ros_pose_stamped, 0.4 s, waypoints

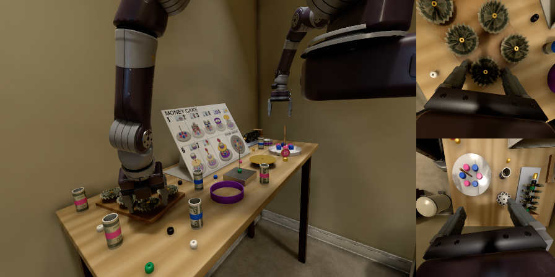R 405 -462 987, -3 24 -97, 99 16 0, 94. L 456 344 836, 36 -24 -90, -55 -83 0, 76. Base. Camera 26 567 1097, 65 -73 -21, -76 -65 -7
right_pose: {position: {x: 0.4053, y: -0.4624, z: 0.9868}, orientation: {x: -0.643, y: -0.757, z: -0.080, w: 0.091}}
right_gripper: {position: 0.0940}
left_pose: {position: {x: 0.4565, y: 0.3437, z: 0.8363}, orientation: {x: 0.933, y: -0.282, z: 0.213, w: 0.066}}
left_gripper: {position: 0.0765}
base: {forward: 0.0000, left: 0.0000, turn_left: 0.000}

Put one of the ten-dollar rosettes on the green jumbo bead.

right_pose: {position: {x: 0.4052, y: -0.4624, z: 0.9868}, orientation: {x: -0.643, y: -0.757, z: -0.080, w: 0.091}}
left_pose: {position: {x: 0.4564, y: 0.3437, z: 0.8356}, orientation: {x: 0.933, y: -0.281, z: 0.213, w: 0.066}}
left_gripper: {position: 0.0625}
base: {forward: 0.0001, left: -0.0001, turn_left: 0.000}
